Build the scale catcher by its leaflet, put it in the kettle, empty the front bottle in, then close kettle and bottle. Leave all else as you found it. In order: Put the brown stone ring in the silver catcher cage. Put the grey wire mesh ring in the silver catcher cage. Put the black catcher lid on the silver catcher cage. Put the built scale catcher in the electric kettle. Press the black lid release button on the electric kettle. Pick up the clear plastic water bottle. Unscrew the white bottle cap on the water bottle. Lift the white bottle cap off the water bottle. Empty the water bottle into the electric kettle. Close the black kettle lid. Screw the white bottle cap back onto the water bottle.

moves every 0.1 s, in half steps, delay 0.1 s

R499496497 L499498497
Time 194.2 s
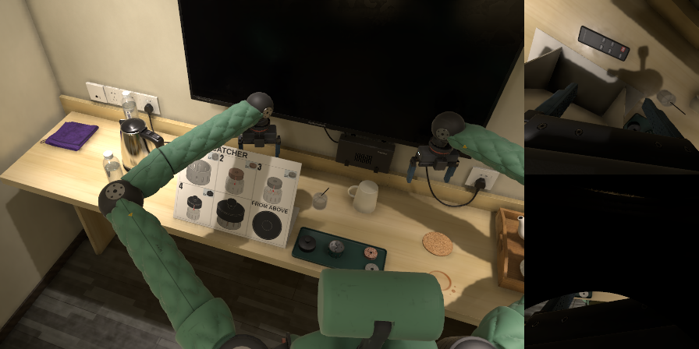C545 R633749490500600500600500501110e725712404 L498756523500600500600500501110e405719439

R499492497 L499494497
R499480497e494486511 L499480497e508490509
R498464499e494468511 L499464497e508472507
R496448499e492454512 L499448497e508460507
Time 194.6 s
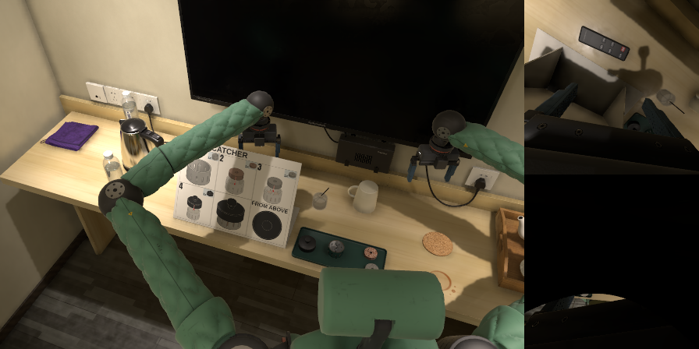C545 R634747490500600500600500501110e725711404 L498753523500600500600500501110e405718439

R497444497e492458512 L497446497e510462507
R499448497e492460512 L498450499e510464509
R499454497e494462513 L498456499e510464509
R499454497e494458511 L499454497e508462509
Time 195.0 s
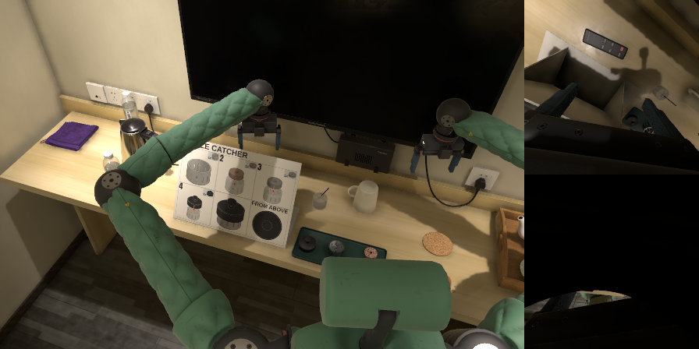C545 R634737489500600500600500501110e725702404 L498744523500600500600500501110e406709439

R497450497e494454513 L499450497e508458507
R497450497e493454510 L499450497e508458507
R499456497e492460512 L499458497e508466509
R498464499e494462511 L499466497e508468509
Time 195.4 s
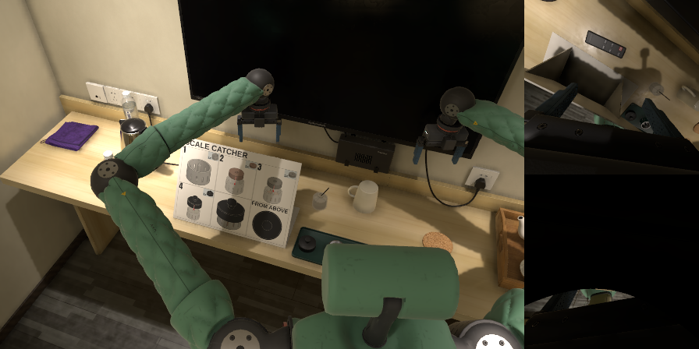C545 R633728489500600500600500501110e725692404 L498734523500600500600500501110e406699439

R498478499e494472511 L499478497e506478508
hold
hold
L496498499
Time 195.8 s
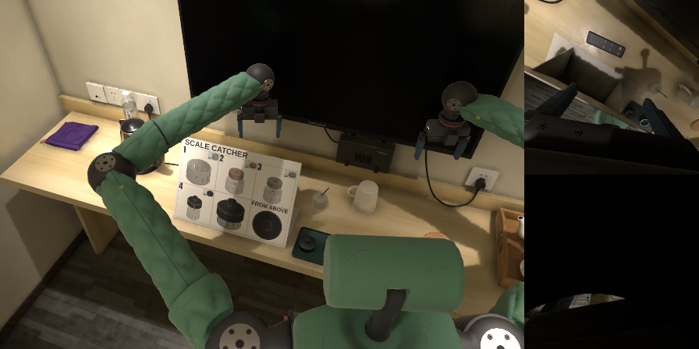C545 R634725490500600500600500501110e725687404 L499731522500600500600500501110e405694439

hold
R497494495500500500460 L497496497500500500460
R500494485500508500460 L501490496504494501460
R507492471500520500460 L505484497507482504460
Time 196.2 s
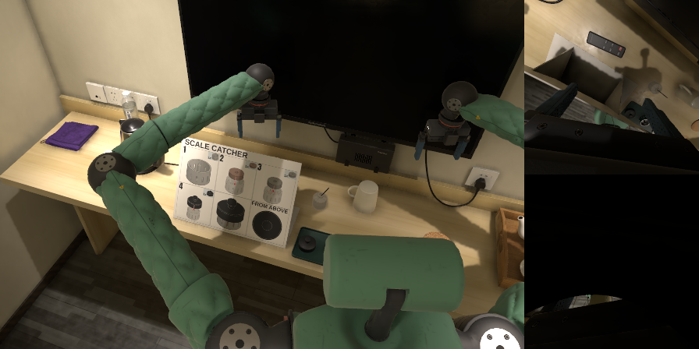C545 R633724489500600500600500501109e725687404 L498731523500600500600500502110e405694438

R517488453500536500461 L511474497510470507460
R524484436500550500500 L516464497516458509460
R527482427500556500500 L520458496520452509460
R526484424500558500500e526506451 L520458498523450507460e526468510
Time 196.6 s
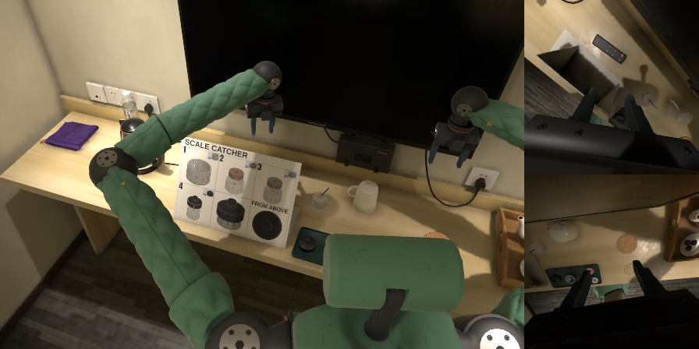C545 R638722479500600500596500472068e729688397 L501726523493599508597505526036e407690439

R525484426501558498500 L517460499523450507472e526464510
R523484426498558499500 L517458499523450505500
R525484426498558499500 L518458497524452503500
R526484424498558499500 L517458499527452502500
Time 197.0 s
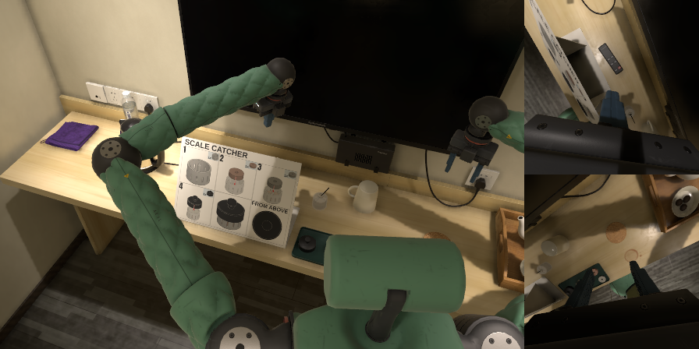C545 R643720465500600500577500437060e735690384 L505718523484597520582502558000e411683440

R523484434500550500500 L518456497529452501500
R517486447500540500500 L520458498529452501500
R508492469500524500500 L515464498525460500500
R502494486 L511472499520470498500e524480510
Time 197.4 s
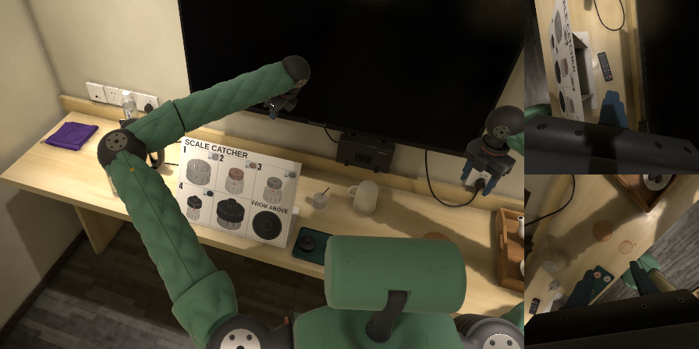C545 R648718452500600500552500415060e740694373 L510710522474591531558489581000e415677441

R499496496498502499500 L505482497513482498500
hold
hold
hold
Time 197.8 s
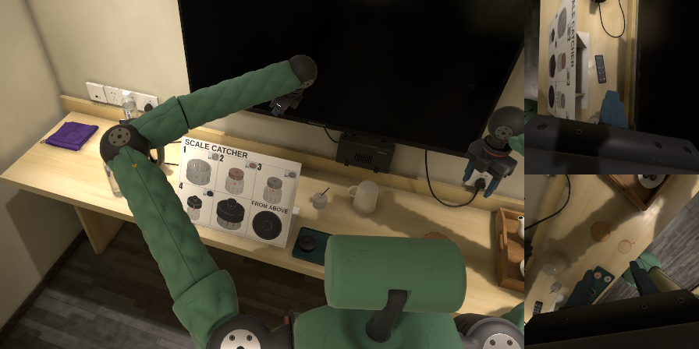C545 R648718452500600500551500414060e740695372 L511707523471589536548482586000e417674441

hold
R497496497
R495494496 L497494495
L495494494
R497494497
hold
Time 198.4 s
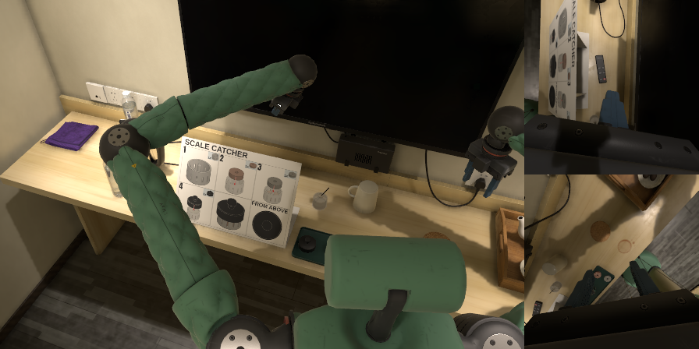C545 R648717452500600500551500414060e740695372 L511706522471589536549482585000e417674441

hold
hold
B501503500
B502509500
B503517499
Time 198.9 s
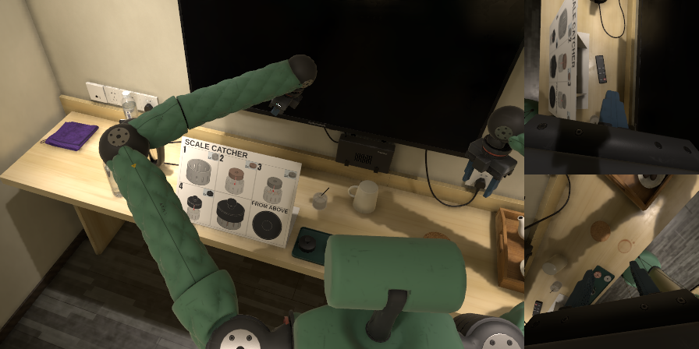C545 R648717452500600500551500414060e740695372 L510706522471589536549482585000e416674441

B505525499
B506533499
B508541499
B509547498
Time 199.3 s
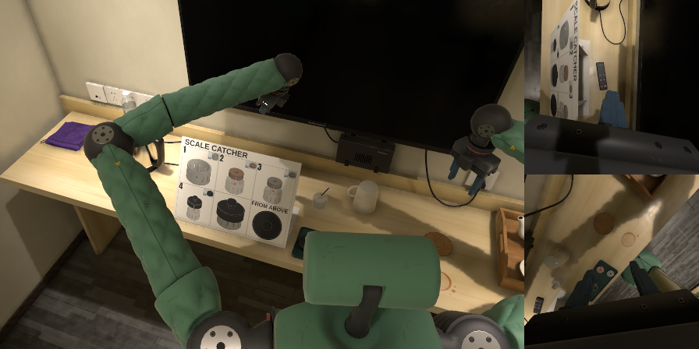C545 R636717454500600500550500414060e730694374 L499707524471589536549482585000e406674443

B511553498
B511559498
B512564498
B513569498
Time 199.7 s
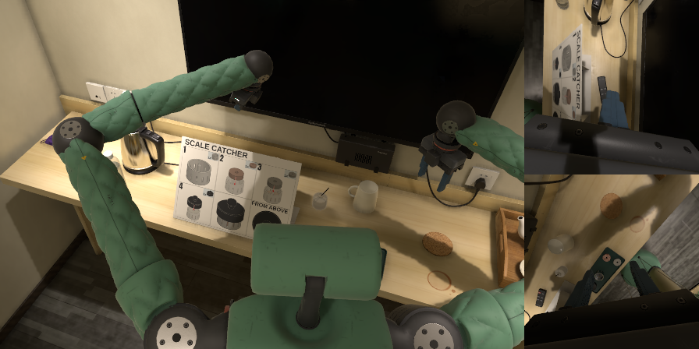C545 R615717457500600500550500413060e709694377 L478706529471589536549482585000e386674448

B514570498
L501496498 B515574498
B515574498
B514575498
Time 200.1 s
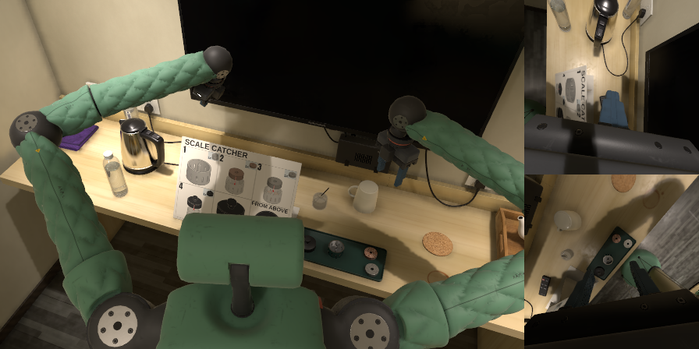C545 R586717462500600500549500413060e681694381 L450706535472589536550482585000e359674454

B514574497
B514572498
B514570498
R499498497 B513567498
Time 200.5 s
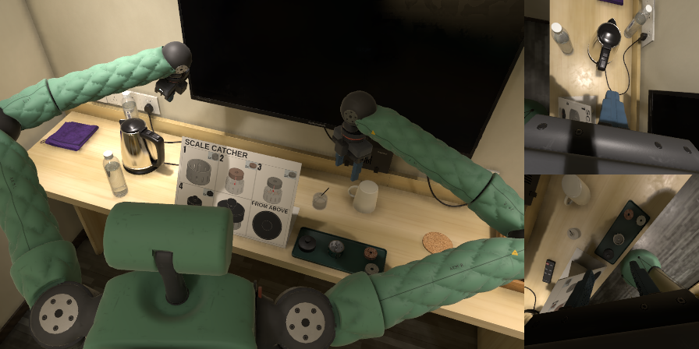C545 R557717467500600500549500413060e651695385 L421706541472589536550482584000e330674461

B512562498
B511559498
B510552498
B509545499
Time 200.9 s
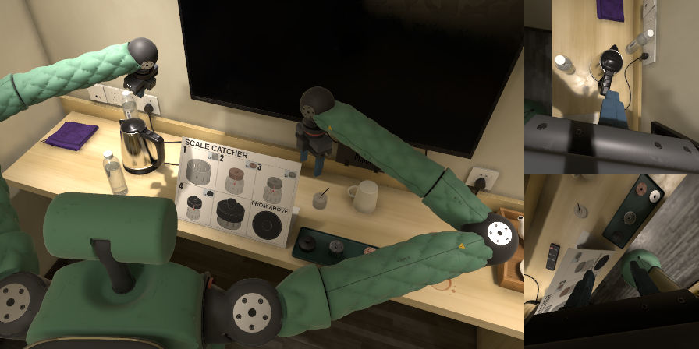C545 R533717472500600499548500412060e625695389 L398707547472589536551482584000e304673468

B508539499
B506530499
B504523499
B503515500
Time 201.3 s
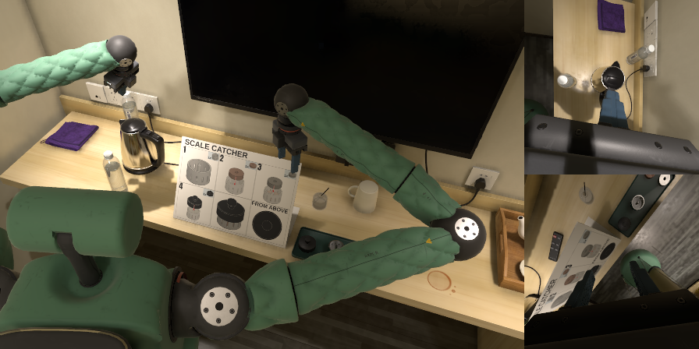C545 R518717475500600500548499412060e610695392 L383707550473589536551482584000e289673472

B501507500
hold
hold
hold
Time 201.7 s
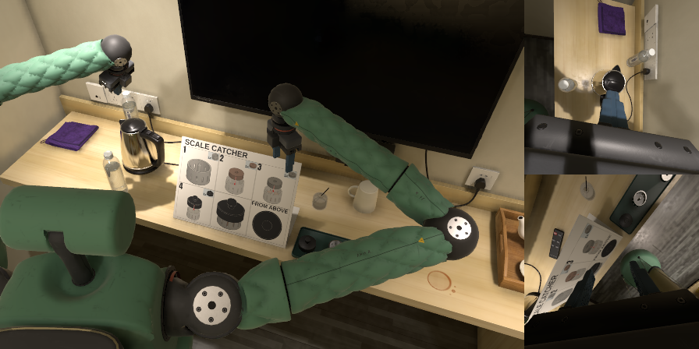C545 R516717475500600500548500412060e605695393 L381706550472589536551482584000e285673472

hold
hold
hold
hold
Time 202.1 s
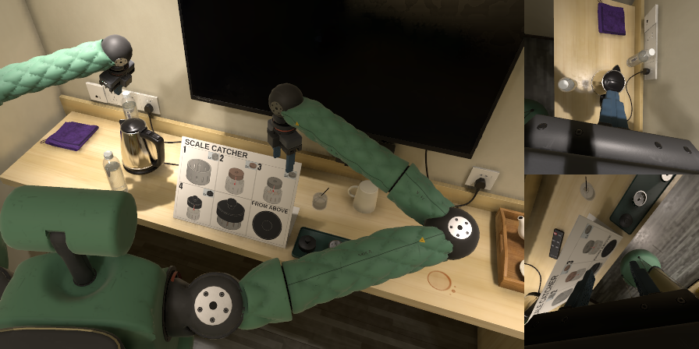C545 R516717475500600500548500412060e605695393 L381706550472589536551482584000e284674472

hold
R514512494500496500500
R531528489500490500500
R554548481500486500500
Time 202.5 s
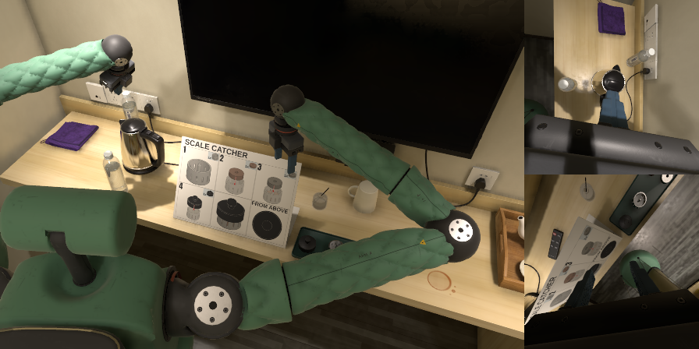C545 R518719475500600499549500413060e606695392 L381706550472589536551482584000e285674472

R570564476500482500500
R581574475500478500500 L497498497
R581574475500478500500
R579572475501478498500 L496498499
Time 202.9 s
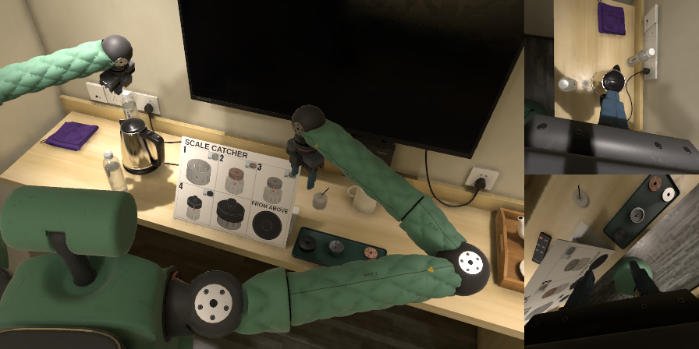C545 R533733471500600499561500421060e610706378 L381706550472589536551482584000e285674472

R579572477501478498500
R581572475501478498500
R581572475500478500500
R582574473500478500500e497536430
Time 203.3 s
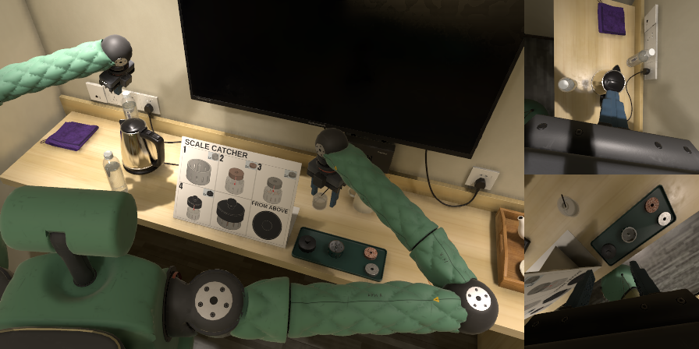C545 R550748466500600499573499431060e611716361 L381706550472589536551482584000e284674472

R581572475501478498500e495536437
R581572475503478499500
R579570477501478498500
R581574475500478500500
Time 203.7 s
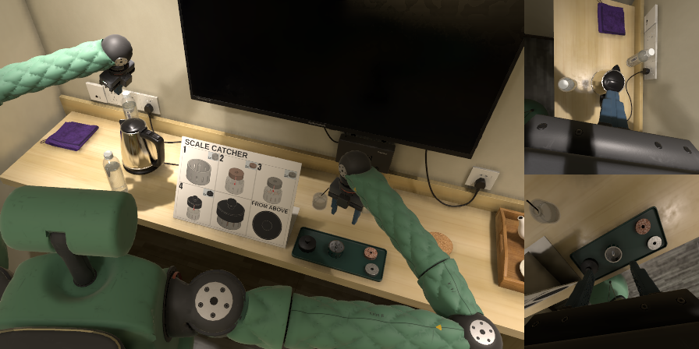C545 R567764461500600500583500444060e610723345 L381706550472589536551482584000e284674472

R581572475500478500500e492518453
R581572475500478500500
R577568476501480498500
R560554481501484498500
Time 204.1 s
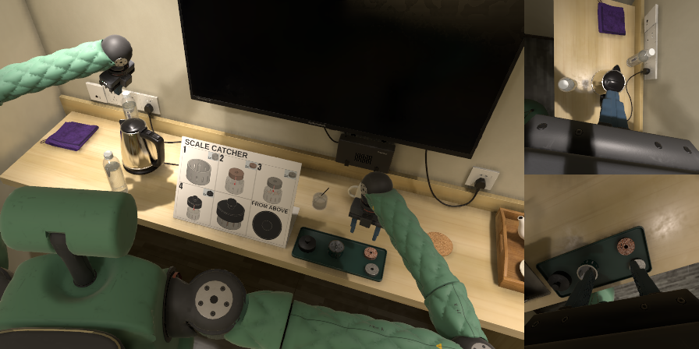C545 R583780457499600499590500457060e608727334 L381706550472589536551482584000e284674472

R542536486501488498500
R519514493
hold
hold
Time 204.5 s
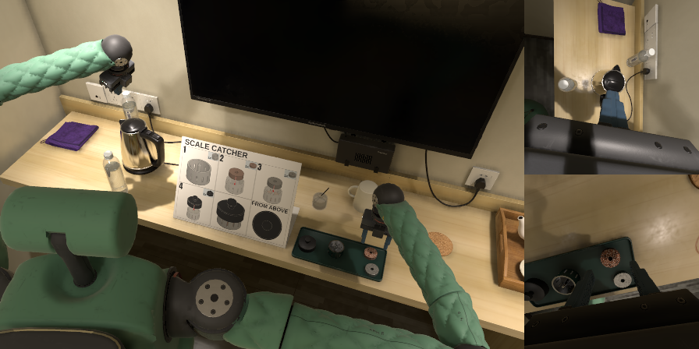C545 R591787454500600499593500464060e607727329 L381706550472589536551482584000e284674472

hold
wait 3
R496496499
hold
R498496499
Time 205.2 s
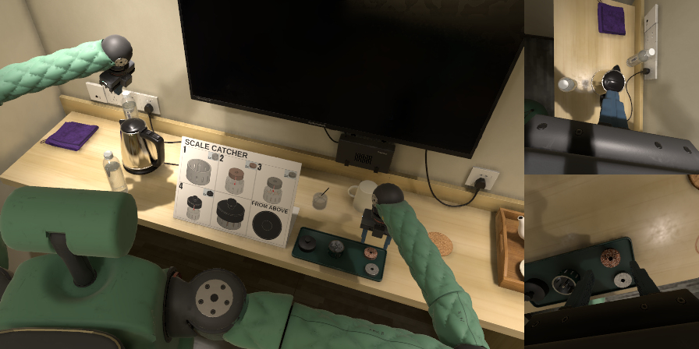C545 R591787455500600499593499464060e607727329 L381706550472589536551482584000e284674472

hold
hold
R498512499e503504511
R498530499
R498546499
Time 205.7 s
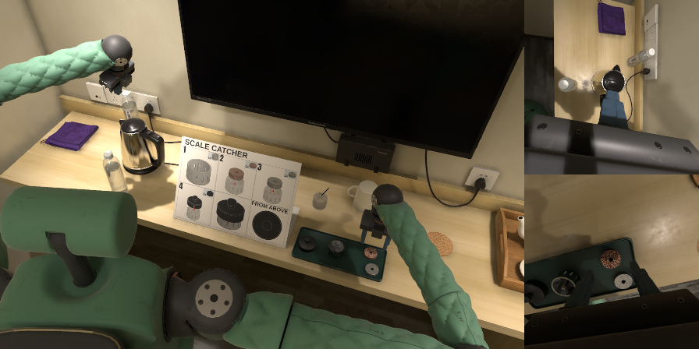C545 R591789455500600499593499464060e607728329 L381706550472589536551482584000e284674472

R496556499
R498548499
R498530499
R498512499e503504511
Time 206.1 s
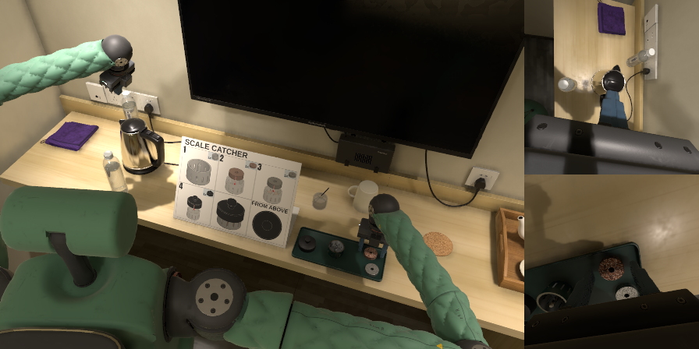C545 R591799455500600499593499464060e607727331 L381707550472589536551482584000e284674472

Re503504511
R499496497
R499496497500500500476
hold
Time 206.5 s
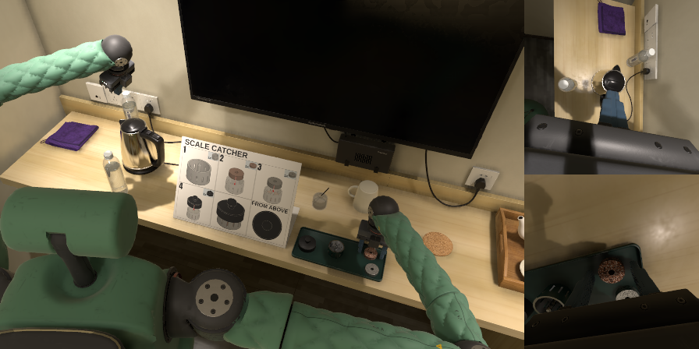C545 R591801455500600499593499464060e607727331 L381706550472589536551482584000e284674472

hold
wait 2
R498496499502500501493
R498496499502500501504
R499496497500500500500
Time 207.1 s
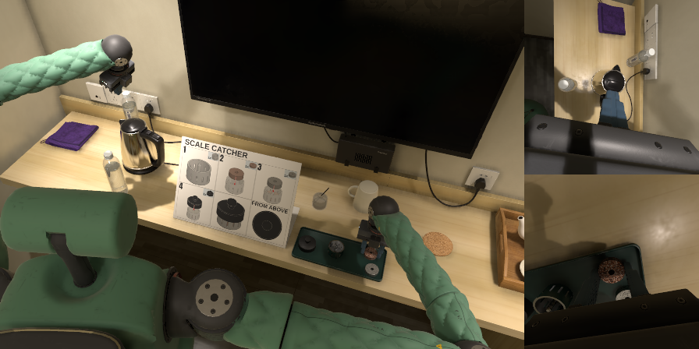C545 R591801455500600500593500464041e607727331 L381706550472589536551482584000e284674472

hold
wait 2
R498476499
R496456499
R483432501
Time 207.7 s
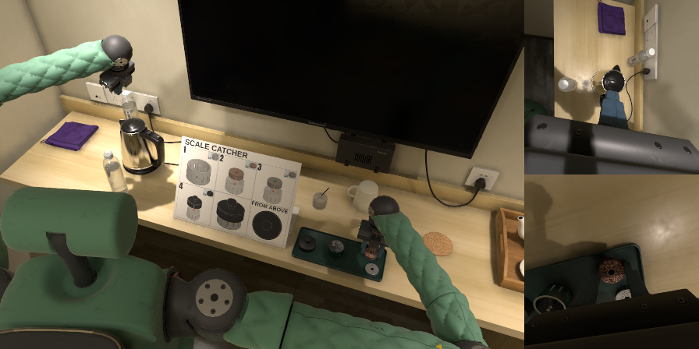C545 R591799455500600500593500464042e607727331 L381706550472589536551482584000e284674472

R466424502e503498516
R436442505e506498527
R410476507e509494538
R398498510e512488550
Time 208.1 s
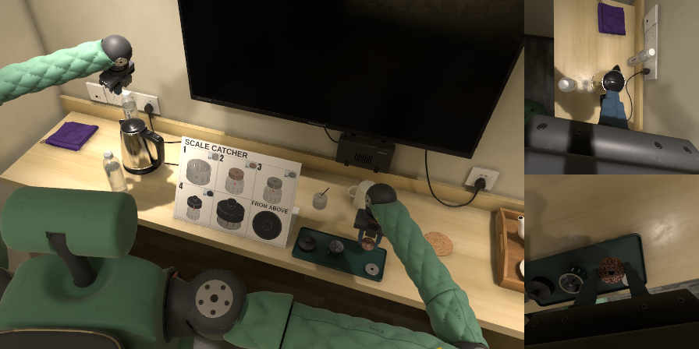C545 R584787456500600500593500464042e607727331 L381706550472589536551482584000e284674472

R401500509
R419500506
R445496502
R473496500
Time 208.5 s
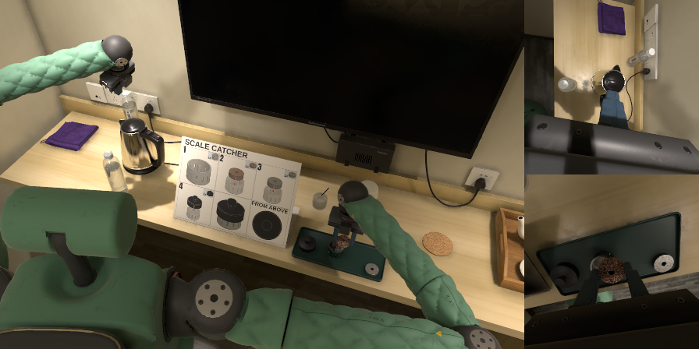C545 R565787458501600500593499464042e609725339 L381707550472589536551482584000e285674472

R490496499
hold
hold
R501508498
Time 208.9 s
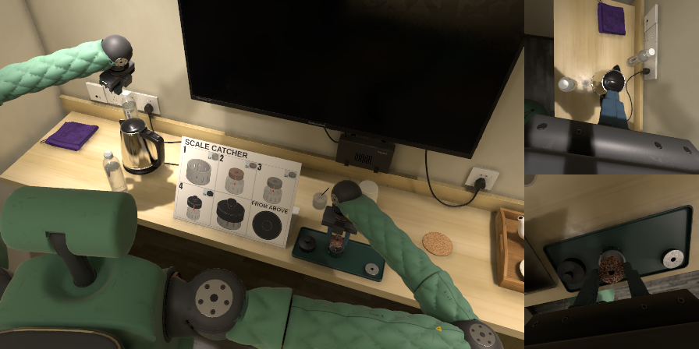C545 R562787458500600500593500464042e609724341 L381706550472589536551482584000e285674472

R501520498
R499524497
R499518497
R499514497
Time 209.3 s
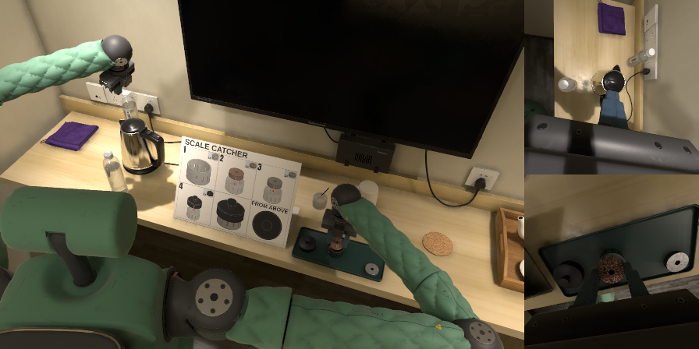C545 R562791458500600499593500464042e609724341 L381706550472589536551482584000e284674472

R499510497
R499504497
hold
hold
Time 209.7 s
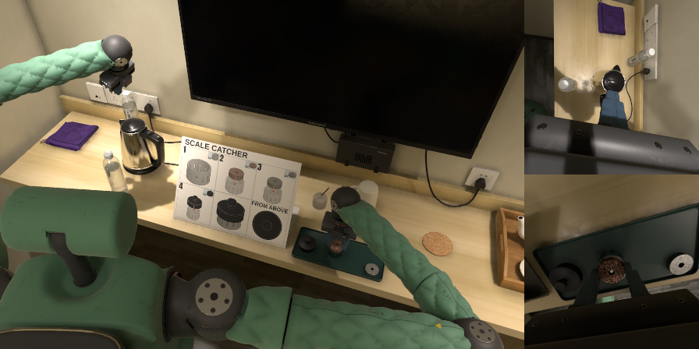C545 R562794458500600500593500464042e609724342 L381706550472589536551482584000e284674472

hold
R498496499500500500511
hold
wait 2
R499488496
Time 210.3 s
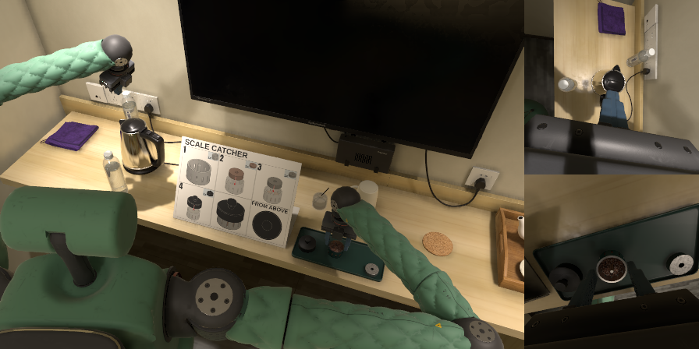C545 R562794458500600499593500464053e609723342 L381706550472589536551482584000e284674472

R502474494
R517468485501500498507e497514482
R544476466
R566486450500500500500
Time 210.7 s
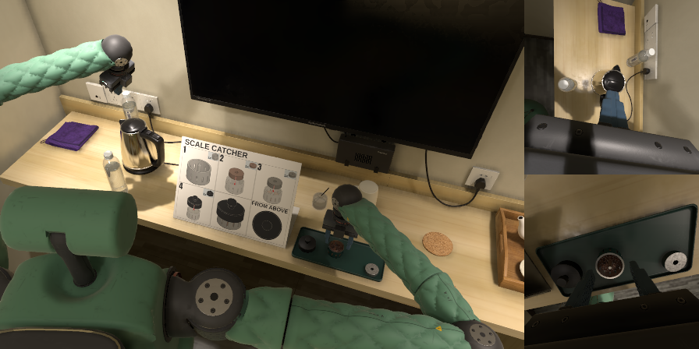C545 R564790457500600500593500464060e609725339 L381706550472589536551482584000e284674472

R577494442
R579498443e480518431
R576500446e479520439
R562498455e483516455
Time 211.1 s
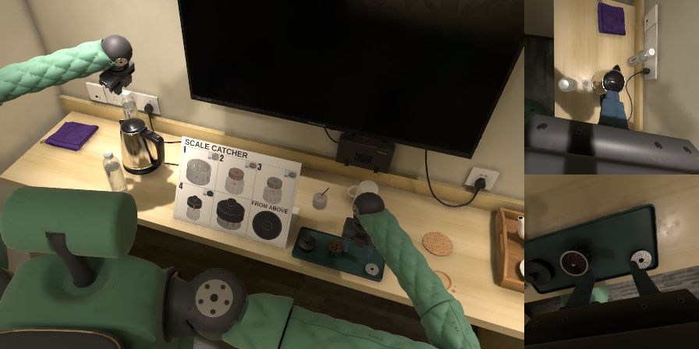C545 R578789446500600500593500464060e605729323 L381706550472589536551482584000e284674472

R544498466
R525496481
hold
hold
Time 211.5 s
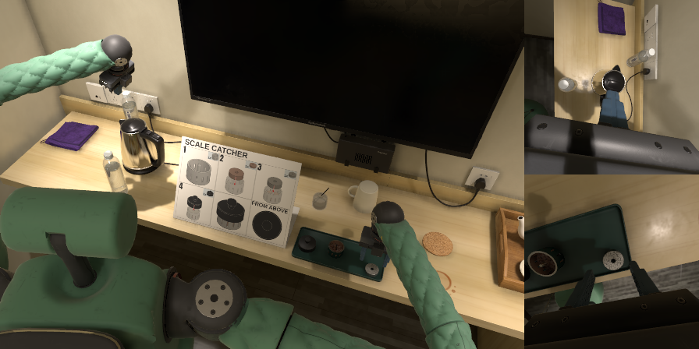C545 R589789439500600500593500464060e601732314 L381706550472589536551482584000e284674472

hold
R499510497
R499524497
R499540497e505498512
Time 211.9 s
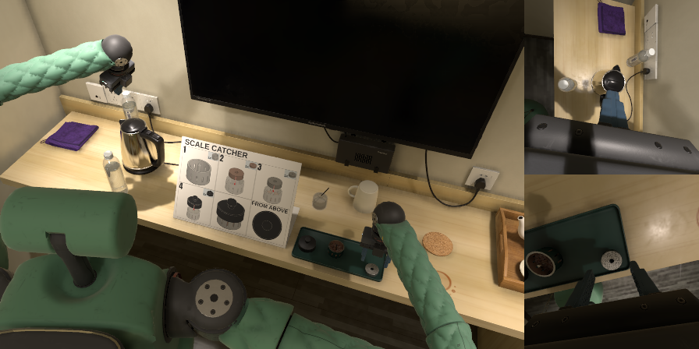C545 R589790439500600500593500464060e601732313 L381706550472589536551482584000e285674472

R499544497e505498512
R499536497e505498512
R499526497e505498512
R498510499
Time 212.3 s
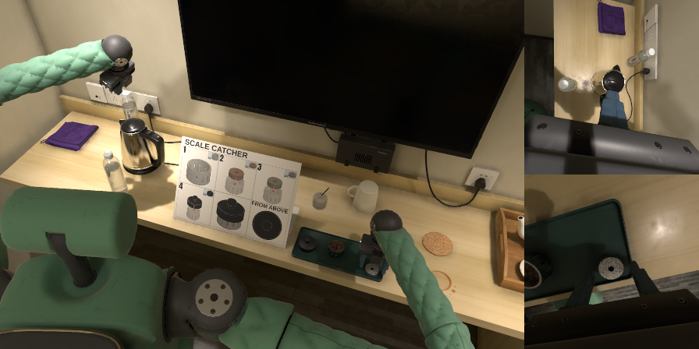C545 R589799439500600499593500464060e601732314 L381706550472589536551482584000e285674472

hold
R498498499
R498498499502500501477
hold
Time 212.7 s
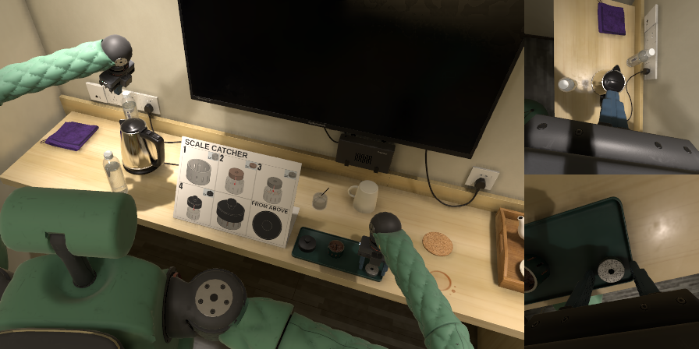C545 R589800439501600499593499464060e602732314 L381706550472589536551482584000e285674472

hold
hold
R499498497500500500500
hold
R499498497500500500492
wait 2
R498478499
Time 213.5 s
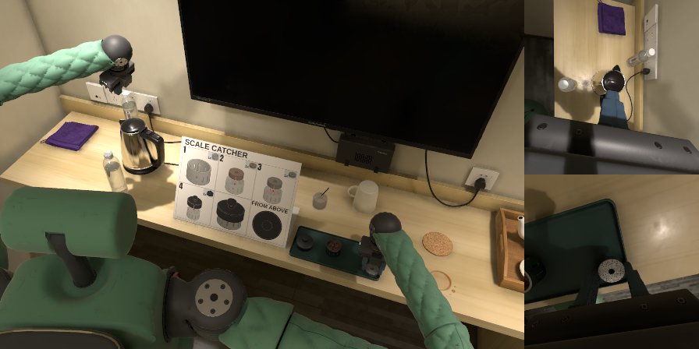C545 R589800439501600500593499464042e601732314 L381706550472589536551482584000e285674472

R496454501
R482430511e508498521
R462424522e513498538
R437446541e523488566
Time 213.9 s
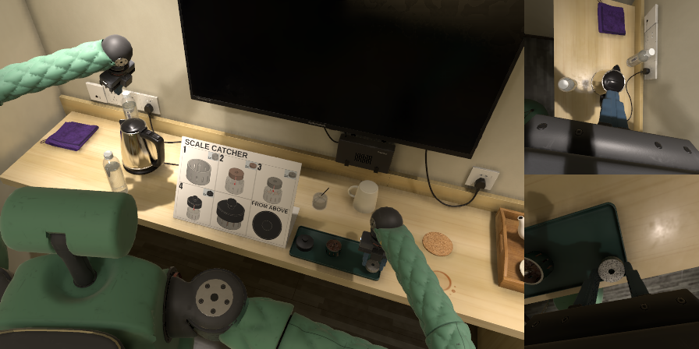C545 R588793440500600500593500464042e602731314 L381706550472589536551482584000e284674472

R417478556e531474589
R409500564e532470604
R412500560e527472601
R429500545
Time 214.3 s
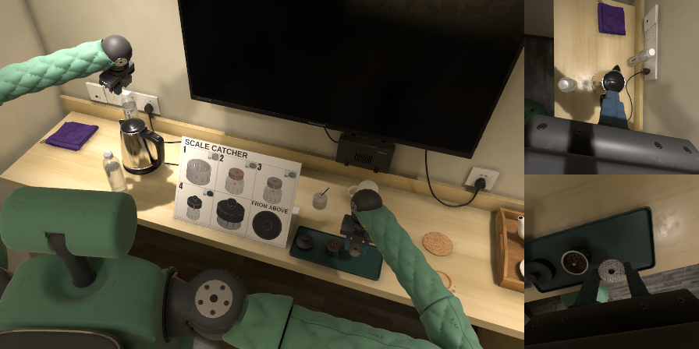C545 R573787451501600500593499464042e607728329 L381707550472589536551482584000e285674472

R451496529
R473498512
hold
hold
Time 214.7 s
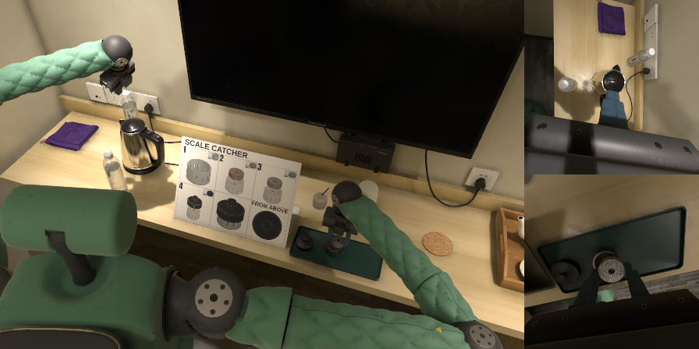C545 R562787458501600500593499464042e609724341 L381707550472589536551482584000e284673472

hold
hold
R491506501
R486516504
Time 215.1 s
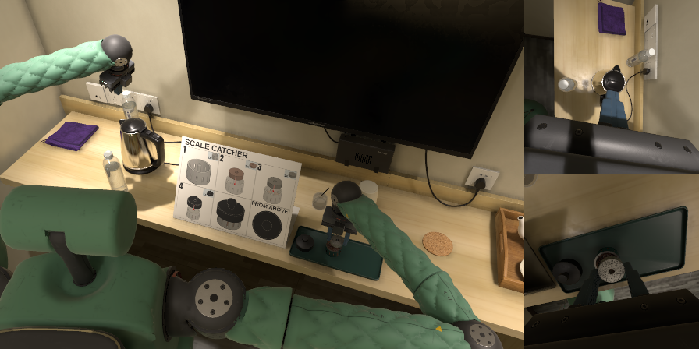C545 R562787458500600500593500464042e609724341 L381706550472589536551482584000e284673472

R487520502
R494520500
R499516497
R498512499
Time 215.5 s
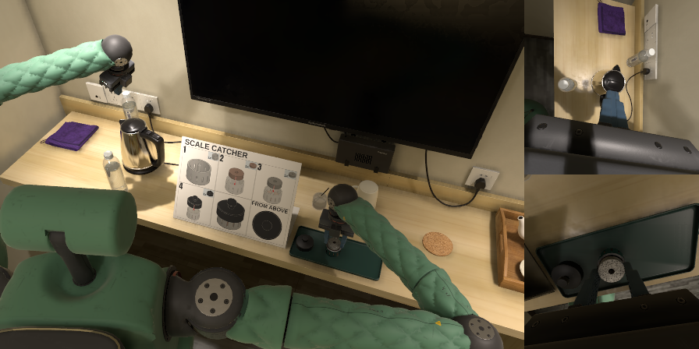C545 R560792459500600500593499464042e609723343 L381707550472589536551482584000e284673472

R498506499
hold
R499496497
hold
R499496497500500500510
hold
